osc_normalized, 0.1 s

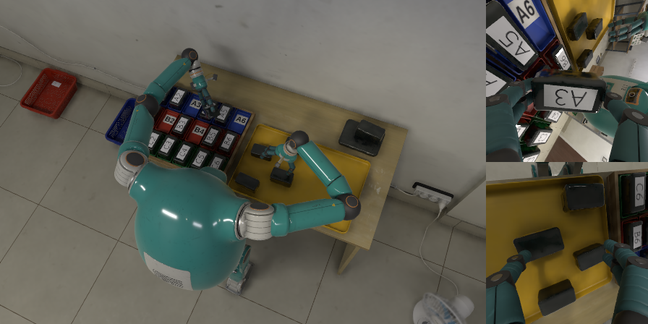R 376 -168 123, -11 34 -93, 17 93 32, 111, tips 0 -65 146, 12 63 147, -12 64 146. L 497 190 167, -54 -58 -61, -38 -49 79, 95, tips 0 58 146, 12 -54 147, -12 -54 146. Base. Camera -327 -438 1753, 36 22 -90, 40 -91 -6

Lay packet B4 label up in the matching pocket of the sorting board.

[-0.022, -0.058, -0.042, -0.142, -0.053, 0.058, -0.77, 0.000, 0.000, 0.000, 0.000, 0.000, 0.000, 0.000, 0.000, 0.000, 0.043, 0.092, -0.027, 0.058, -0.150, -0.138, -0.27, 0.000, 0.000, 0.000, 0.000, 0.000, 0.000, 0.000, 0.000, 0.000, 0.000, 0.000, 0.000]
